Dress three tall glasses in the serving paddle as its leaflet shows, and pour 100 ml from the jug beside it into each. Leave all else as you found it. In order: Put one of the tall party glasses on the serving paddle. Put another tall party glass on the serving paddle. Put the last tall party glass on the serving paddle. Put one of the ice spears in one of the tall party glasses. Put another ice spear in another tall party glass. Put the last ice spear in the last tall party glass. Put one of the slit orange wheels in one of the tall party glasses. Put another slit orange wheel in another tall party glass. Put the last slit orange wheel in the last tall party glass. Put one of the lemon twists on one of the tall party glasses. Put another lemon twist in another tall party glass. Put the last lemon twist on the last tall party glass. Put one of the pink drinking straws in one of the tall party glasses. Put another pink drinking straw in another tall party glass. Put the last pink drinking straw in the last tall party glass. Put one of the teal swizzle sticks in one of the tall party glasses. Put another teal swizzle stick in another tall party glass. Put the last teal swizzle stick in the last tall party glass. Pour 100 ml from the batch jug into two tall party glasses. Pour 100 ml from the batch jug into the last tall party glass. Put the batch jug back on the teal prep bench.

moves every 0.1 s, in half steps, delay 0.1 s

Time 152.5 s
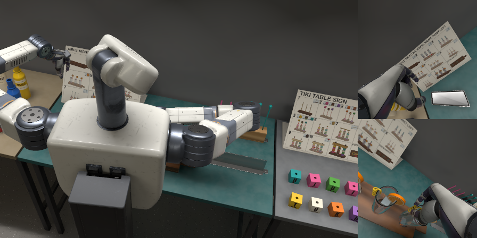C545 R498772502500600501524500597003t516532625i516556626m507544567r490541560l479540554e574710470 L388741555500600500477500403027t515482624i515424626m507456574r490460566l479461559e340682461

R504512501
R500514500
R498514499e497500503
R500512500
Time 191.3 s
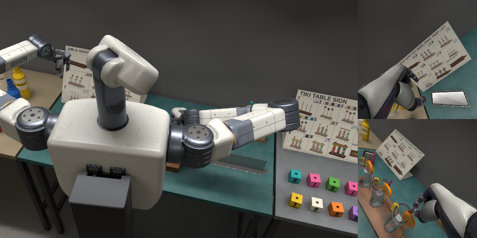C545 R512764503486598512479485597000t516536624i517554626m506544566r490542559l478541553e597688451 L388741555500600500477500403027t515482624i515424626m507456574r490460566l479461559e340683461

Rt500497500i500503500
Rt501495500i500505500
Rt500485500i499518499m500499503r500499503l500500502
Rt500490500i499514499m500499505r500499505
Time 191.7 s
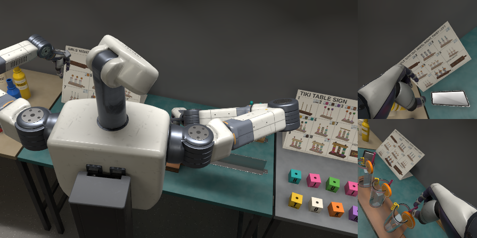C545 R512764503486598512479485597002t515533624i516556626m506544566r490542559l478540553e597688451 L388741555500600500477500403027t515482624i515424626m507456574r490460566l479461559e340683461

Rt500495500m500500505l501498503
Ri499502500m500500504r500499503l501498503
Rt500501500r500500502l501499504
R500496500m500500502r500500502
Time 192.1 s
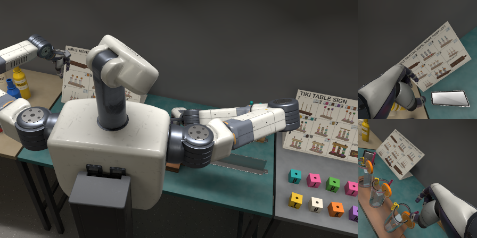C545 R512764503486598512479485597018t516524624i515570625m506544572r490540564l479539556e597688451 L388741555500600500477500403027t515482624i515424626m507456574r490460566l479461559e340683461

R500478500i500499500
R507458503
R532454516m500500501
R563460530496500499500e527458452 Le499500502
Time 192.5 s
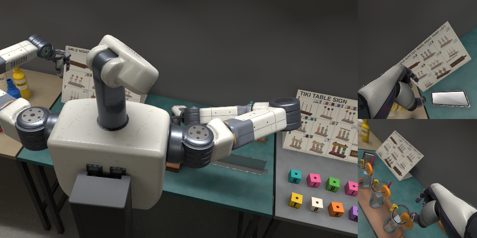C545 R512760503486598512479485597017t516524624i515570625m506543574r490540566l479539559e598685450 L388741555500600500477500403027t515482624i515424626m507456574r490460566l479461559e340683461

R587474542495500496500e525460445
R596484547
R600492551497500497500e519490450
R600492551496500494500e516494457
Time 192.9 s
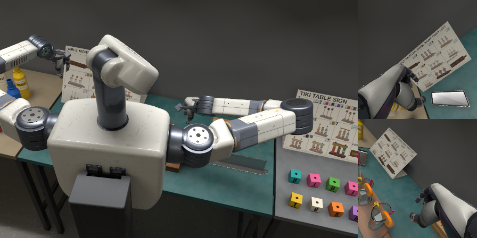C545 R527754510488599510479488597017t515524624i515570625m506543574r490540566l479539559e603678439 L388741555500600500477500403027t515482624i515424626m507456574r490460566l479461559e340683461

R599492550496500494500e509502469
R599492548496500494500
R599492548
R601492549498500495500
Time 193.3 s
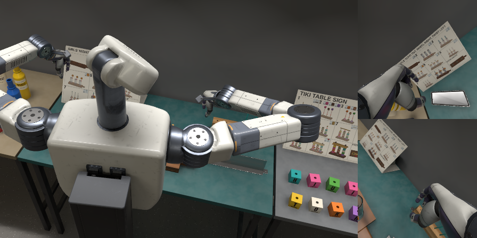C545 R547753520491599507478491597017t515524624i515570625m506543574r490540566l479539559e605678432 L388741555500600500477500403027t515482624i515424626m507456574r490460566l479461559e340683461

R599494548496500494500e499498504
R599492550496500494500e498504512
R599494550495500496500e495504518
R599494548496500494500e492500521
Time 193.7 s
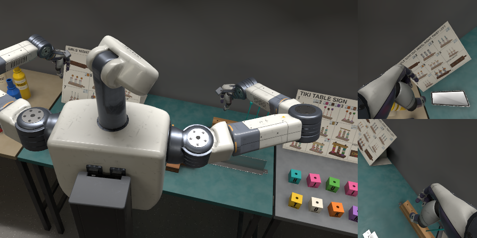C545 R565751529494600505478494597017t515524624i515570625m506543574r490540566l479539559e605677432 L388741555500600500477500403027t515482624i515424626m507456574r490460566l479461559e340683461

R599494548e490502533
R597490548498498495500
R594490546498498495500
R583498540496500494500
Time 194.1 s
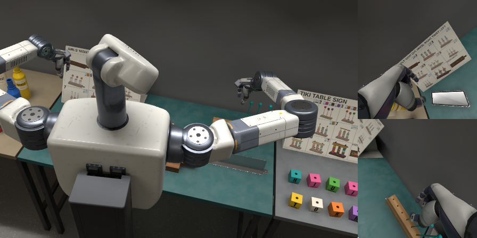C545 R588749540497600502478497597017t515524624i515570625m506543574r490540566l479539559e604678438 L388740555500600500477500403027t515482624i515424626m507456574r490460566l479461559e340682461

R559506531
R535516520
R514514508
hold
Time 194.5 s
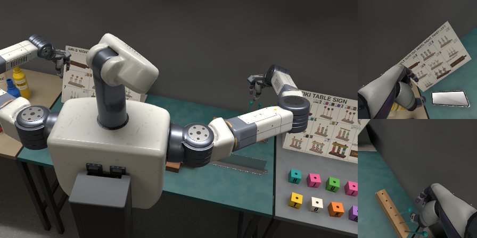C545 R601750546499600500478500597017t515524624i515570625m506543574r490540566l479539559e601681445 L388741555500600500477500403027t515482624i515424626m507456574r490460566l479461559e340682461

hold
hold
hold
hold
